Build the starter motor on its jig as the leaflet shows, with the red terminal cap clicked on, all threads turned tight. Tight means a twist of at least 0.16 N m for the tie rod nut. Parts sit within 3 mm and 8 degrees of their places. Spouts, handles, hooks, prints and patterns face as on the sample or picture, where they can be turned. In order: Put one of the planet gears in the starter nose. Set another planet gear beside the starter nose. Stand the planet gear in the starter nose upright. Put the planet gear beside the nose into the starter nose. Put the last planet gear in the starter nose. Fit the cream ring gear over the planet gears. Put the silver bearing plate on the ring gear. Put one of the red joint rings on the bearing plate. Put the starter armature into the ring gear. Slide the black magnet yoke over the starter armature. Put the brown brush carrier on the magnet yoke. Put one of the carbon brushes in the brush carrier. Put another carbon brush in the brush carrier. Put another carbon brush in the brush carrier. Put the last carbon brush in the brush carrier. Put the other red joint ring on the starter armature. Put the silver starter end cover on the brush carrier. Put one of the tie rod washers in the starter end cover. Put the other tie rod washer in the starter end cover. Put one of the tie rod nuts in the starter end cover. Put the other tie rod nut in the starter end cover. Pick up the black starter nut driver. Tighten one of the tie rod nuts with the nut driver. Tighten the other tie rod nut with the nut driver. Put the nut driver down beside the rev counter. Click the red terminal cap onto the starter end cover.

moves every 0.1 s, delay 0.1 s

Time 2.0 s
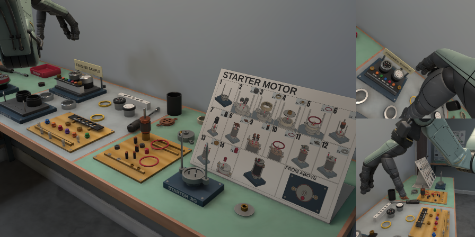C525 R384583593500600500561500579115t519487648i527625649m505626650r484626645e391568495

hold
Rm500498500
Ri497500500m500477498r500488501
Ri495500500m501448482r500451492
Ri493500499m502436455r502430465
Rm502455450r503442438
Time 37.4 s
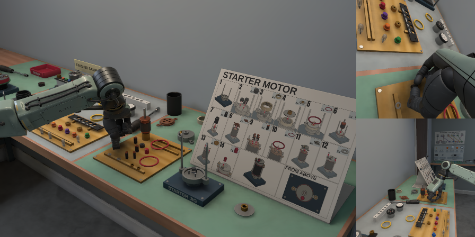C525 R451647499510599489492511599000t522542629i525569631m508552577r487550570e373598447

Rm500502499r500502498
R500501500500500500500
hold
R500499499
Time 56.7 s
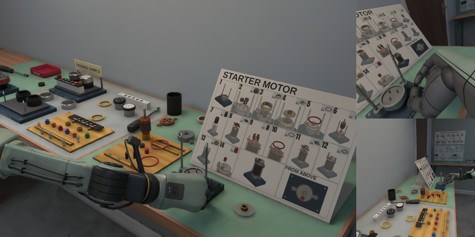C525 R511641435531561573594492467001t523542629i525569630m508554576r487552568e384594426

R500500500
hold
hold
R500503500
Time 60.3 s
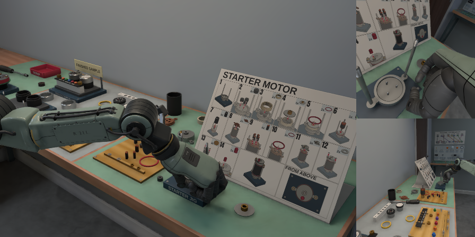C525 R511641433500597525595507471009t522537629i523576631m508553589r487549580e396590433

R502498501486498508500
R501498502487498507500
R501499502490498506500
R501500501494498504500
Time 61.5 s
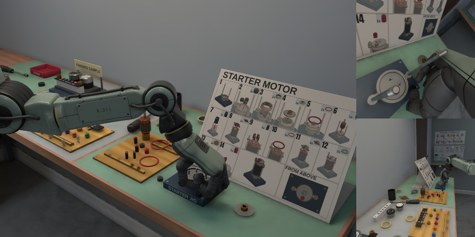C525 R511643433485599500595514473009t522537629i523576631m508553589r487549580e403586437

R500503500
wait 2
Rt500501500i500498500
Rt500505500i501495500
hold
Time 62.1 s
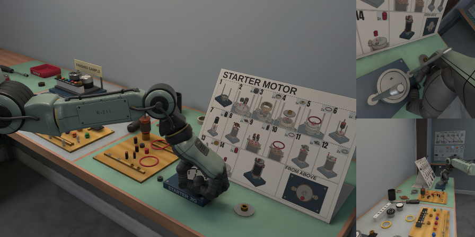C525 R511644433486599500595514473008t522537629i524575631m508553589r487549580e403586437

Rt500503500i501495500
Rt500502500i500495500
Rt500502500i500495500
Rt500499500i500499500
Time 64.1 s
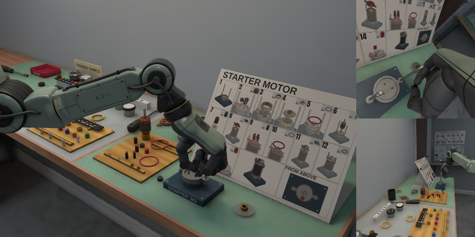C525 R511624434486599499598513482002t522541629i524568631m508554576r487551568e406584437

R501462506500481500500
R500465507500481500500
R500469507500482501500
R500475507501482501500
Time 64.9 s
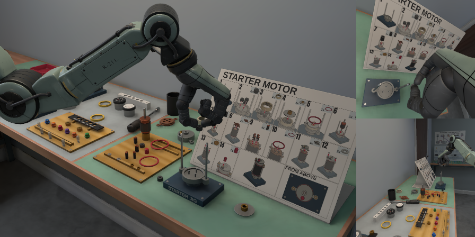C525 R511600439488599491593514533002t522541629i524568631m508554576r487552568e414577434

R500494506501482500500
R499500506500482500500
R500505506500482500500
R500510507500482501500
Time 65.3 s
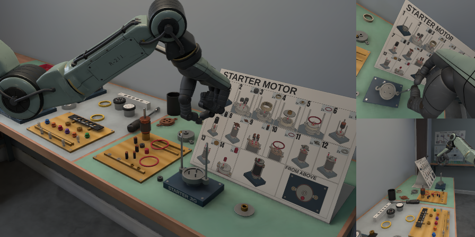C525 R511598443492599488578514561002t522541629i524568631m508554576r487552568e418574432

R499513507500482501500
R499515507501482500500
R499518506501482500500
R499524506500482500500
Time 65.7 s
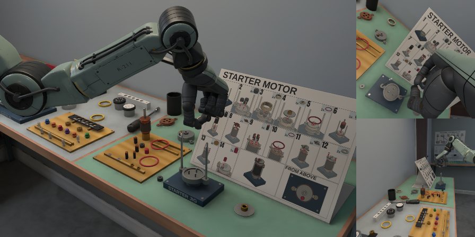C525 R511603445494599487561514578002t522541629i524568631m508554576r487552568e420573432

R500530506500482500500
R500535506501482500500
R499537506500482500500
R499536506500483499500
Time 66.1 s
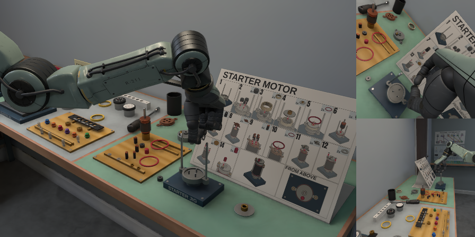C525 R511616448498599486537514592002t522541629i524568631m508554576r487552568e422571432

R499534506500485499500
R499527504500489500500
R500518502500494500500
R500509500
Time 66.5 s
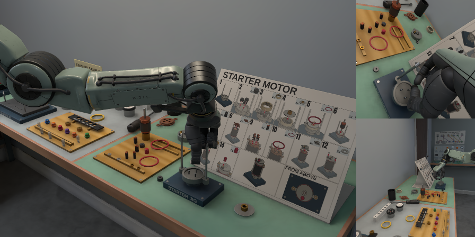C525 R511632450501599485515514598002t522541629i524568631m508554576r487552568e425566433

R499503500
R500500500500500499500
hold
hold
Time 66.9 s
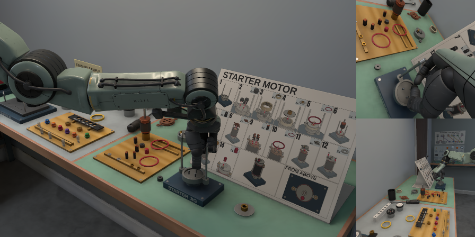C525 R511634450502599485514514598002t522541629i524568631m508554576r487552568e425567433

R500500500501500502500
R500500500501500503500
R500501499501500503500
R500502499500500503500
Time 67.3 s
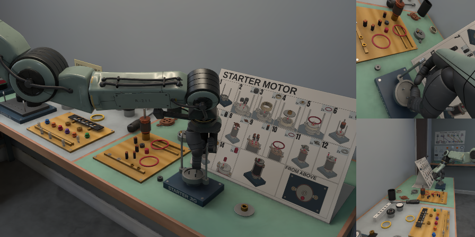C525 R511634450499599486513514598002t522541629i524568631m508554576r487552568e427564433

R500503500
R500504500500500500500
hold
hold
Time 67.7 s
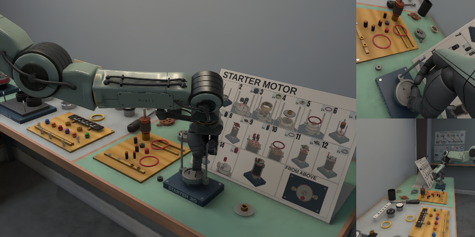C525 R511635450497599486513514598001t522541629i524568631m508554576r487552568e428563432

hold
R500503500
R500505500
R500504500
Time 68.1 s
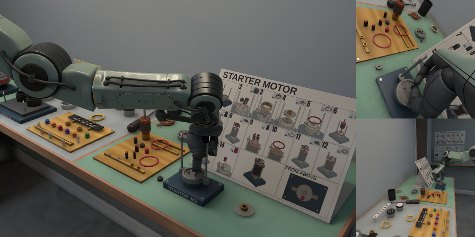C525 R511636450497599486513514598001t522541629i524568631m508554576r487552568e429563432

hold
hold
hold
Rt501503499i501497499
Rt501500500i500499500
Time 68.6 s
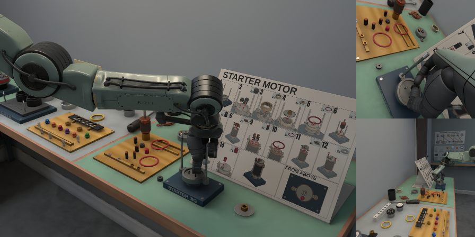C525 R511637450497599486513514598001t522541629i524568631m508554576r487552568e429562432

Rt500499500i500501500
hold
Rt500498500i500502500
Rt500497500i499505500m500499505r500498504
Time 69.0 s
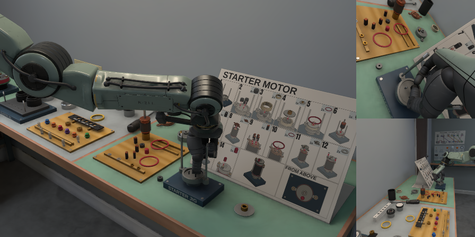C525 R511637450497599486513514598002t522540629i525569631m508554576r487552568e429562432

Rt500499500m500498508r500497507
Rm500498509r500497508
Rt500501500m499500507r500499507
Rm499501505r500500505
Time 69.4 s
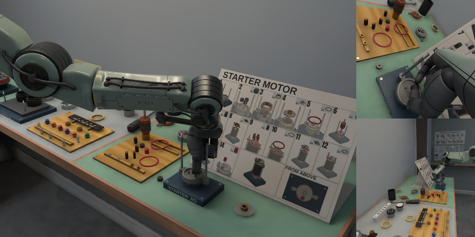C525 R511637450497599486513514598006t522538629i524574631m509552584r487548574e429563432

Rm500500503
Rm500500502
Rr500500501
R500496500
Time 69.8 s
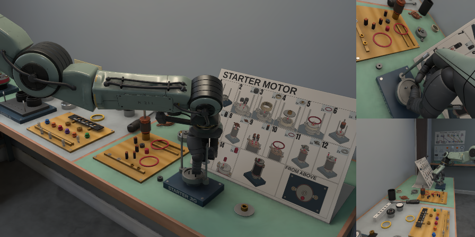C525 R511637450497599486513514598005t522539629i524574631m508552589r487548579e429563432

R500489500
R499479501
R495468502
R492458503500499499500
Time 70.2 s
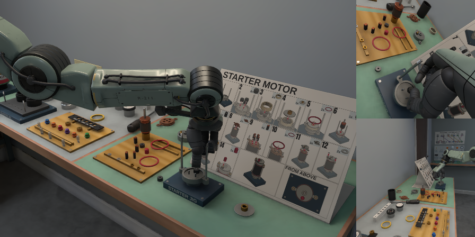C525 R510630450497599486513514598005t522539629i524574631m508552589r487548580e428564433

R489453504
R486452505500499499500
R484453505
R478462507500498499500
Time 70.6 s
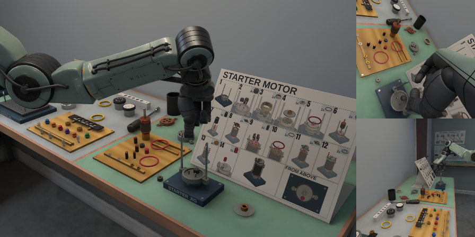C525 R505610452500599486512513598005t522539629i524574631m508552589r487548580e423569433

R469478510501498498500
R467503511501498498500
R473528509500498499500
R481545506500498500500
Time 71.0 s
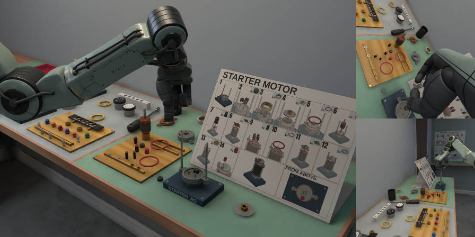C525 R493605456505599487510512599005t522539629i524574631m508552589r487548580e415577435

R486550504500499500500
R490549503500499499500
R493547502
R496539502
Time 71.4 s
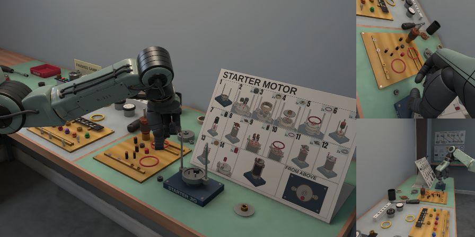C525 R487629458506599487508512599005t522539629i524574631m508552589r487548580e403586436

R498528501
R500516500
hold
hold
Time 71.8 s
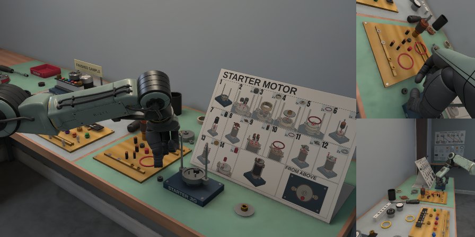C525 R487637458506599487508512599005t522539629i524574631m508552589r487548580e401587436

hold
hold
R500509500t500498500i500502500
R500517500
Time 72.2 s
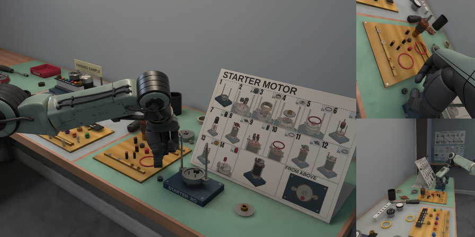C525 R487637458506599487508512599005t522539629i524574631m508552589r487548580e401587436

R499521500
R500520500
R500517500
R500512500
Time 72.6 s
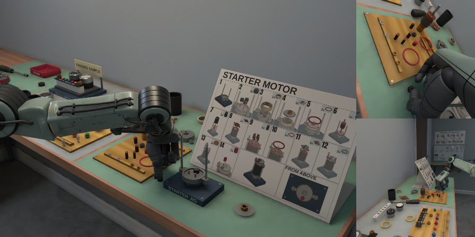C525 R487646458506599487508512599008t522537629i524576631m508552589r487548580e400588436

R500506500
hold
hold
Rt500504500i500496500
R499501500t500506500i500495500
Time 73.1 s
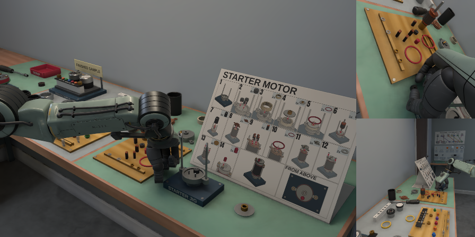C525 R487648458506599487508512599008t522537629i524576631m508552589r487548580e400588436

Rt500505500i501495500
Ri501495500
Rt500502500i501495500
Rt500498499i500499499
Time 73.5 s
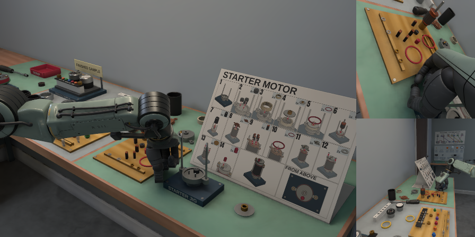C525 R486649458506599487508512599000t522542629i525570631m508552589r487548580e400588436

Rt500501498i500498498m500500499r500500499
Rt501504497i501497497m500500496r500500496
Rt501503498i500498499
R500499499t501504498i501497499m500500496r500500496
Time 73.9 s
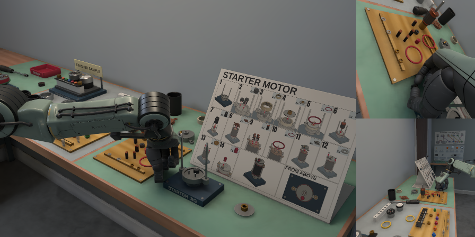C525 R486649458506599487508512599000t522541628i525569630m508552588r487548578e400588436

Ri500496499m500500496r500500497
Rm500500496r500500497
Rt500505498m500500496r500501497
Rm500500496r500501497
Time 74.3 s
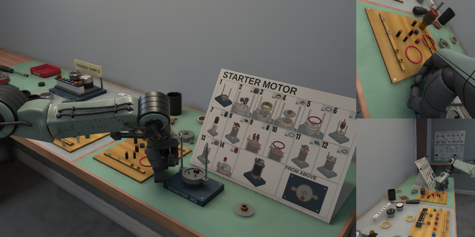C525 R486648458506599487508512599000t523541628i524569631m508552582r487548574e400588436

Rm500500496r500501497
Ri501495498r500501497
Rm500501498
Rr500501498
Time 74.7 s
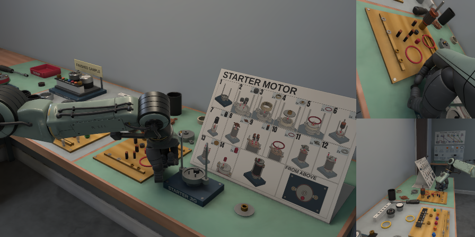C525 R486648458506599487508512599000t522541628i524569631m508552577r487550569e400588436

Rm500502498r500502498
Ri501495497m500501499
Rt501506498
hold
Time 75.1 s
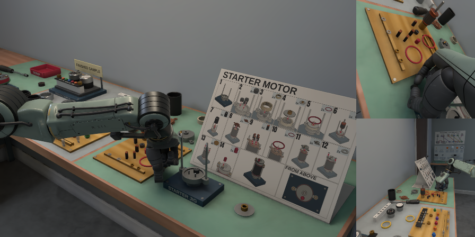C525 R486648458506599487508512599001t522541628i524569631m508554576r487552567e400588436

R500496500
R500488500
R500476500
R501465500
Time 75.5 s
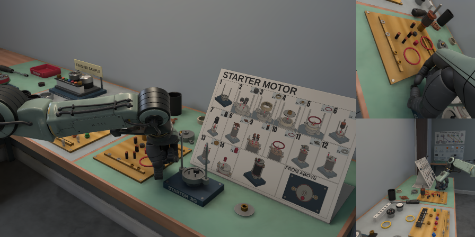C525 R486645458506599487508512599001t522541629i525569631m508554576r487552567e400588436

R503457499
R505453498
R507452496
R510452495501499501500
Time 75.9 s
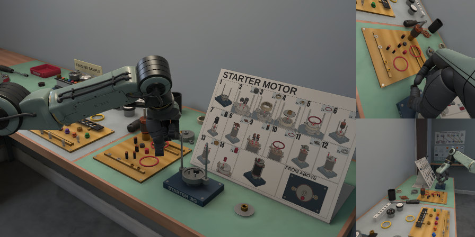C525 R488623457507599487508512599001t522541629i525569631m508554576r487552567e404585436

R512453494
R514454492500499501500
R519462490500498500500
R526476486500498500500
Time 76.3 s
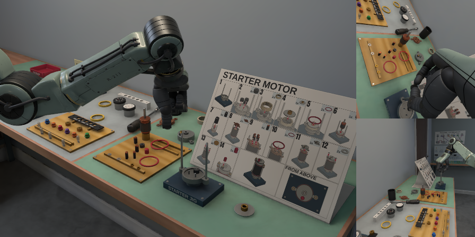C525 R495603453507599488506511599001t522541629i525569631m508554576r487552567e415577434

R528498485500498500500
R525524487500498500500
R519541490499498500500
R514546492
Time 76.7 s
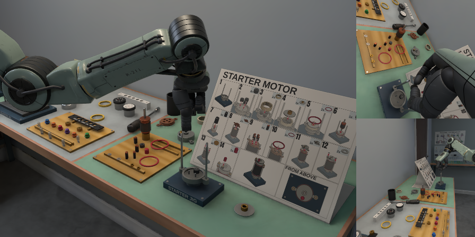C525 R505608448506599488503511599001t522541629i525569631m508554576r487552567e422570432

R510547494500499499500
R508545495
R506537496
R503527498
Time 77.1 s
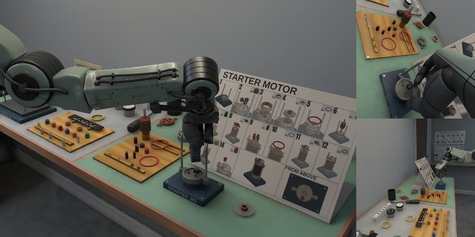C525 R509628446506599488502512599001t522541629i525569631m508554576r487552567e425567430

R501516499
R500506500
hold
hold
